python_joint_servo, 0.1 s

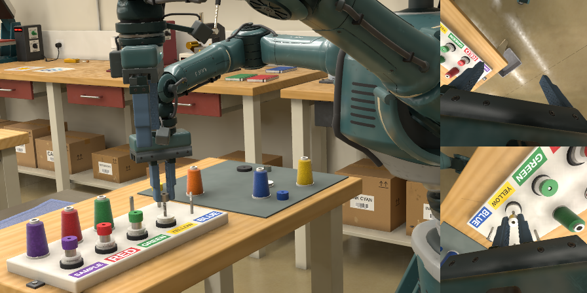R joints 95 47 -103 102 -88 81 -58, 465 -217 83, 0 0 -100, 93 38 0, 17. L joints 128 31 -111 95 -58 88 -123, 448 130 280, 0 0 -100, 0 100 0, 110. Torso joints 410. Base. Camera 339 1143 479, 1 -98 -22, -100 0 -5
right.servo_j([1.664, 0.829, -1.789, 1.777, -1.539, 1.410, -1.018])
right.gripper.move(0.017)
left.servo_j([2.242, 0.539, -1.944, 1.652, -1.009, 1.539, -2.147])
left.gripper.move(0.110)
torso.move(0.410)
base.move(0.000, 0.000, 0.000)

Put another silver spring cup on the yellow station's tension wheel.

right.servo_j([1.654, 0.827, -1.793, 1.775, -1.547, 1.401, -1.017])
right.gripper.move(0.000)
